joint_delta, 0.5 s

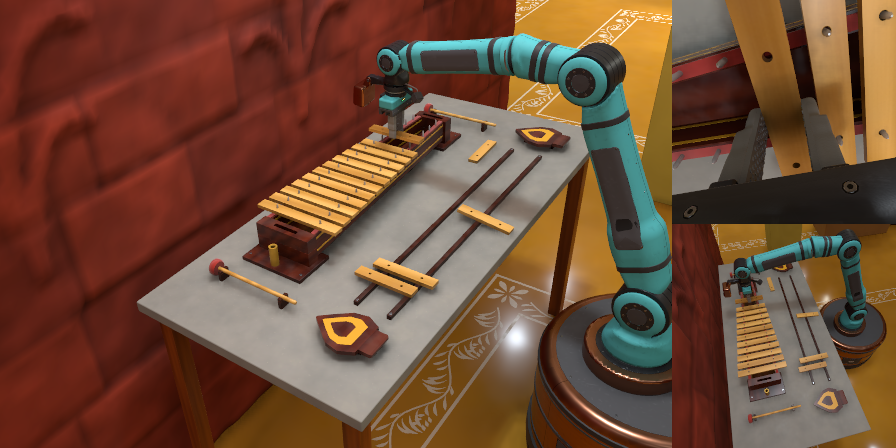R joints 35 18 84 0 78 -5, 701 -445 890, 0 0 -100, 50 87 0, 29. Base. Camera 643 1367 1800, 11 -82 -56, -99 -10 -5

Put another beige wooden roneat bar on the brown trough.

R499503518500479501471 B500500500
